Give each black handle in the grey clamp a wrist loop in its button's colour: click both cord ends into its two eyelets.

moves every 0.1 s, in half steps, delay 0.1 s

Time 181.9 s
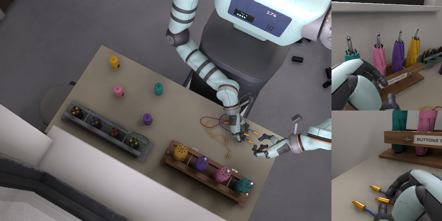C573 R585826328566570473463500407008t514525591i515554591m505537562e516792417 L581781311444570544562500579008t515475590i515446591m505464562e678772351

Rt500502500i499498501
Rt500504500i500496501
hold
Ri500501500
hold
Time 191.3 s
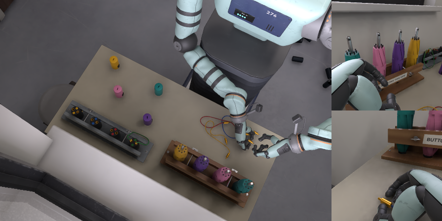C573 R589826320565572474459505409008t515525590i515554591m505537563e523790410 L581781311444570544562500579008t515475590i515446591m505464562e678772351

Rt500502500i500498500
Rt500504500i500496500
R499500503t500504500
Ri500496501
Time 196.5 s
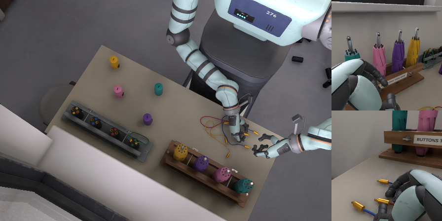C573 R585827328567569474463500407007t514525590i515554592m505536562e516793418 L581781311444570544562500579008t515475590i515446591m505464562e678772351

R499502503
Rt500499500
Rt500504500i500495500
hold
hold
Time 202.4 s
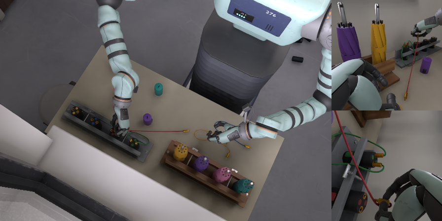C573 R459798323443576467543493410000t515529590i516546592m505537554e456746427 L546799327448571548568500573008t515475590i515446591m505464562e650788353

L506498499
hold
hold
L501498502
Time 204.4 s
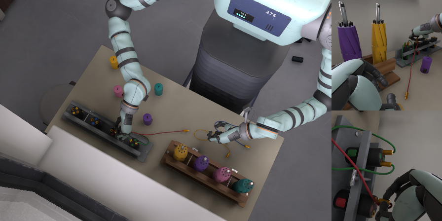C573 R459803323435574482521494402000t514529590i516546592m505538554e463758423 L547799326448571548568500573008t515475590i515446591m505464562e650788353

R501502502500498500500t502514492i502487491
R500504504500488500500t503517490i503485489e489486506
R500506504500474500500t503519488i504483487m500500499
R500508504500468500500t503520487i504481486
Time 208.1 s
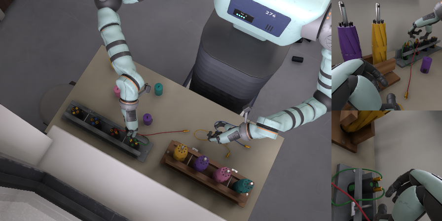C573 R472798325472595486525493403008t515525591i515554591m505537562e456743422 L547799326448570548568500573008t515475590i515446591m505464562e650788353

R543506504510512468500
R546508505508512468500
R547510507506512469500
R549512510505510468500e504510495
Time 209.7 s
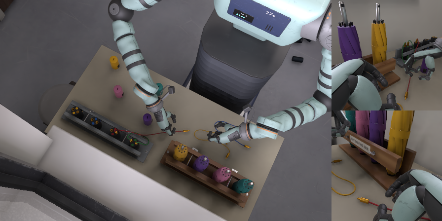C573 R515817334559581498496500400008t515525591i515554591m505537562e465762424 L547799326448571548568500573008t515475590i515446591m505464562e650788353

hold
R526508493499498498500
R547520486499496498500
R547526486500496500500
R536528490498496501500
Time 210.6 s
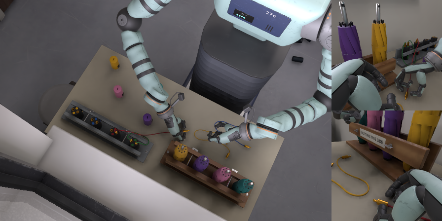C573 R525826330560580500500500400008t515525591i515554591m505537562e472769419 L547799326448570548568500573008t515475590i515446591m505464562e650788353

R500504500
hold
R501500502t499501500
Rt499502500i500498500
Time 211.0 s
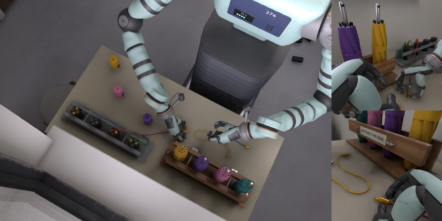C573 R525827330560580500500499400008t515524590i515554591m505537562e472769418 L547799327448570548568500573008t515475590i515446591m505464562e650788353

Rt499505500i500496500
hold
Ri500496500
Ri500496500
Ri500496500
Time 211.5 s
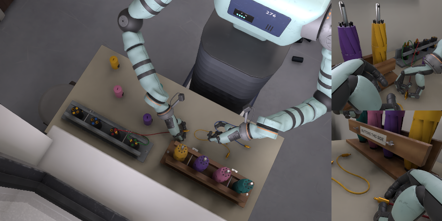C573 R525827330560580500500500400003t515528590i515550591m505537562e472769418 L547799326448570548568500573008t515475590i515446591m505464562e650788353

Rt499497500i500496500
Rt499499500i500499500
Rt499502499i500499499
Rt500505498i501497498m500500497
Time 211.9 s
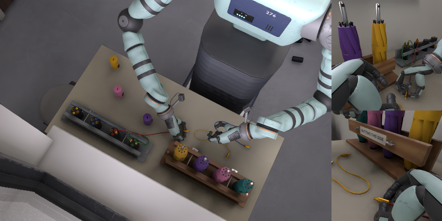C573 R525827330560580500500499400001t515528590i515547591m505537562e472769418 L547799326448570548568500573008t515475590i515446591m505464562e650788353

Rt500506498i501496498
hold
Rt500505498i501495498m500500497
hold
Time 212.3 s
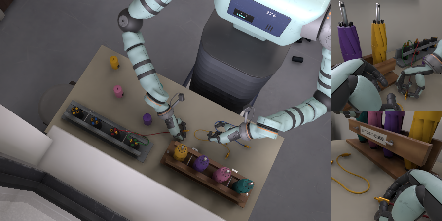C573 R525827330560580500500500400000t515529590i516546591m505537559e472769418 L547799326448570548568500573008t515475590i515446591m505464562e650788353

Rt500506498m500500497
R501498502m500500497
R501490502
R501480502
R490462503498498505500t500504498i500496498m500501498
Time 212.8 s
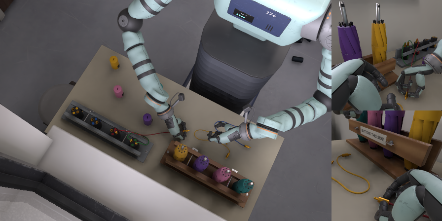C573 R525827330560580500500500400000t515530590i516546591m505537555e472769418 L547799326448570548568500573008t515475590i515446591m505464562e650788353

R476448506496498514500t500502499i499498499m500501499
R458446506493496522500i500498499
R446448506490494528500t500503499i500497499m500500501
R441452504490494532500i500498499
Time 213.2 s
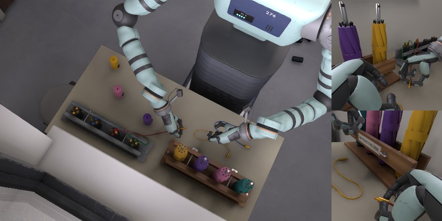C573 R519817331552586498502497400000t515529590i516546591m505538554e467764420 L547799326448570548568500573008t515475590i515446591m505464562e650788353

R440456502491494534500t500502499
R442462501491496534500m500500501
R444464501491496534500
R443464499491496534500t500503499m500500501
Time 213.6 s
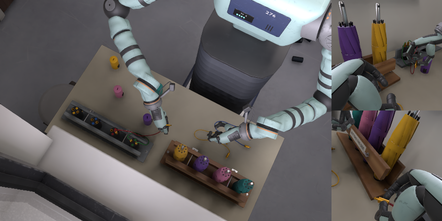C573 R505809331528596493508490401000t515530590i516546591m505537555e461755424 L547799326448570548568500573008t515475590i515446591m505464562e650788353

R444466498491498534500
R446468497491498534500
R447470494491498534500
R448472496491498534500
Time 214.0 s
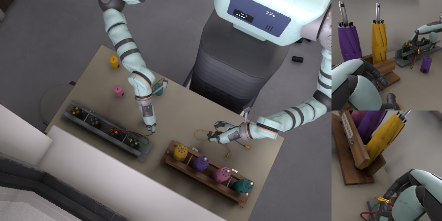C573 R491802330503599486513486402000t515530590i516547591m506537555e458750426 L547799326448570548568500573008t515475590i515446591m505464562e650788353

R448474496491498534500 L496496502500502500500
R450476495494500535500 L468486508504512498500
R450478495494500535500 L439476517508520494500
R449480493492500536500 L417478524505518493500
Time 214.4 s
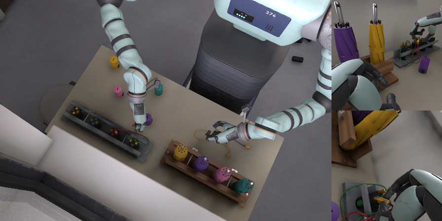C573 R478796329477595480518484403000t515530590i516547591m506537555e456747427 L544798327451570551571498570008t515475590i515446591m505464562e647787350

R452482494494500535500 L405486530502514495500e404490472
R452486496494500535500 L401496535500510496500e401492489
R452490496495500537500 L403504536496508497500e407488495
R457496496496500536500t501503499 L405508535494508501500e420476481
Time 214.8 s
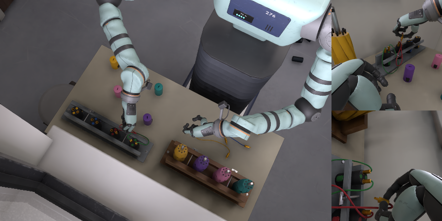C573 R466793327453585475523485404000t515530590i516547591m506537555e456746428 L524796333461571559579493561008t515475590i515446591m505464562e628785343

R459506495498500535500 L408510531496508505500e430464467
R468522495499498532500 L418510525496510509500e441460466
R478534498500498530500m500500501 L434506517498510513500e452462473
R489522501500500518500 L464502508500506509500e472476485
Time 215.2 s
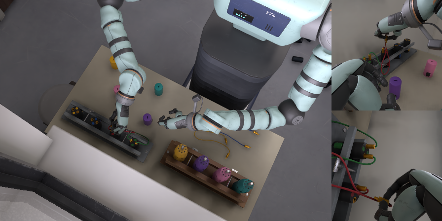C573 R456795325433569473527490404000t516530590i516547591m506537555e457749428 L503798340464572559583496555008t515475590i515446591m505464562e612778337

hold
hold
hold
hold
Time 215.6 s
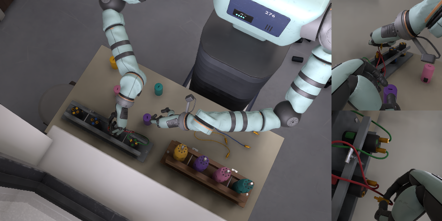C573 R454798325427563473528492404000t516530590i516547591m506537556e458752427 L498799341463571560585499553008t515475590i515446591m505464562e608775335

hold
R504510500506500506500
R506522499509500513500
R504520500507500510500
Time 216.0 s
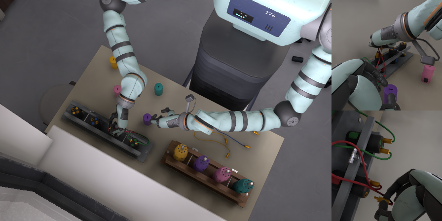C573 R454800325425562475528495404000t516530590i516547591m506537556e459752427 L498799341463571560585500553008t515475590i515446591m505464562e608775335

R503512501504502503500
R503506501500514500500
R503502501500526500500
R504502500500530500500 L503496501
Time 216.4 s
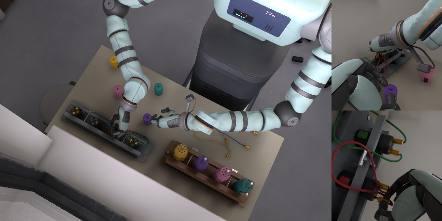C573 R454803325422560482521498402000t516530590i516547591m506537556e461756424 L498799341463571560585500553008t515475590i515446591m505464562e608775335

R504502500500530500500t500503498i501496498
R503500501500518500500m500500499
Rt500504498i501495498m500500498
Rt500505498i501494498
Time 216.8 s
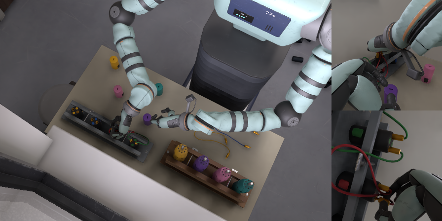C573 R454803325421561495505498400000t515530590i516547591m506537556e466762420 L498799341463571560585500553008t515475590i515446591m505464562e608775335

Ri501494497m500500498
Rt500508496i501492495
R501500502t502514492i503486491
R501502502t503519488i505482487
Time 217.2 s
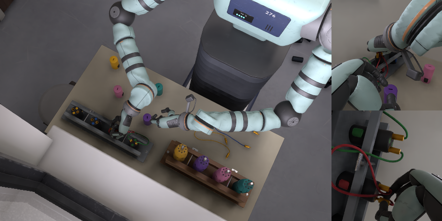C573 R454803326421561495504498400000t515530590i515546592m506537554e466762420 L498799341463571560585500553008t515475590i515446591m505464562e608775335

R502504504500488500500t503520487
R502506504500474500500i505481486
R500508504500468500500e476468522
R499510507500468500500e477468521
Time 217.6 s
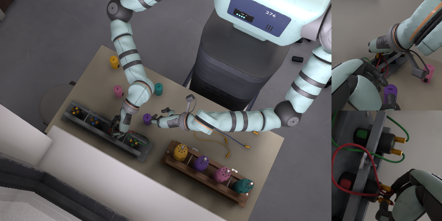C573 R454804325422560486517498401000t515531590i515547592m506537553e464760422 L498799341463571560585500553008t515475590i515446591m505464562e608775335

R498512505500480500500
R500512504
R500512504
hold
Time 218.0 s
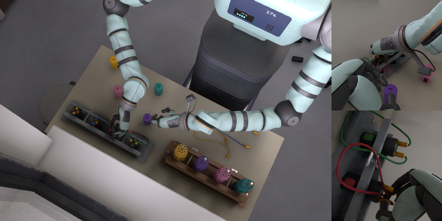C573 R454805325424560476528497404000t514531590i515547592m506537553e461756425 L499799341463571560585500553008t515475590i515446591m505464562e608774335

R500512504
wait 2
R499512503514500497500
R498512501522500495500
R500506500515498494500
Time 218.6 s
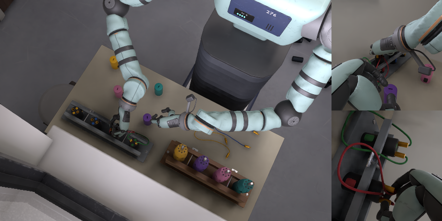C573 R454805326424562479528501404000t513531590i515547593m506537553e461755424 L499799341463571560585500553008t515475590i515446591m505464562e608774335

R502500499i505480485m500501499
Rt503514491i503485489m500500501
R500500500503500501500t502503498i501497496m500500505
Rt501495501i500506499m500498507
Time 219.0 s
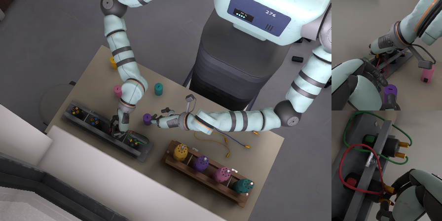C573 R454805325426565482529506404000t514531590i515547593m506538553e460752422 L498799341463571560585500553008t515475590i515446591m505464562e608775335

Rt501493501i499507499m500499507
R503498501i499508500m500500505
Ri499507501
Rt500499500i499505501
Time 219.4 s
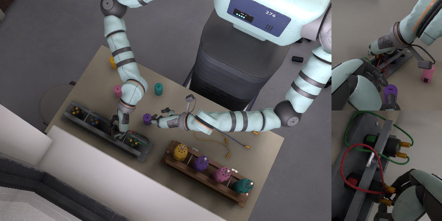C573 R454806325426565483528507404006t515526591i515552591m506536561e460752422 L498799341463571560585500553008t515475590i515446591m505464562e608775335

hold
hold
R505482497i500500501 L543484491
R513466495499500498500 L583470481
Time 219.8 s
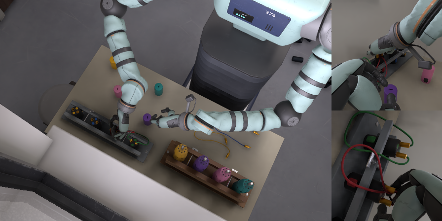C573 R454805325426565483529507404009t515525591i514557591m506537562e460752422 L499798341463571560585500553008t515475590i515446591m505464562e608775335

R529458498500504491500i500498500 L599466477501502502500
R539458502502508483500i500497500 L601468473
R546468505502510474500 L599470470
R553480506501512468500e500492487 L599472468502502499500
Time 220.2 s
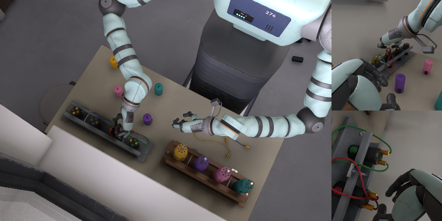C573 R461797325432572486525505403009t515524591i514555592m506537562e459749421 L520792335462570560585500553008t515475590i515446591m505464562e627775330

R563488503502514465500 L599474465
R572494503503516467500 L598474464502502499500
R578496502501516468500 L598476464e585470498
R584500501499516469500 L600478463e584470505
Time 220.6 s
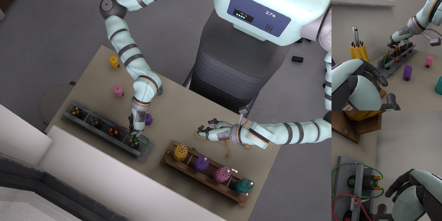C573 R476796326451587493515501401008t515524591i515554592m506537562e460750418 L542787327463570561585500553008t515475590i515446591m505464562e647769327

R586502500499516469500 L599480461e582466509
R586504500500516470500 L597482462e577464513
R588506499498518471500 L596484463e573464518
R590508500497518472500 L594488464500500500500e567466523
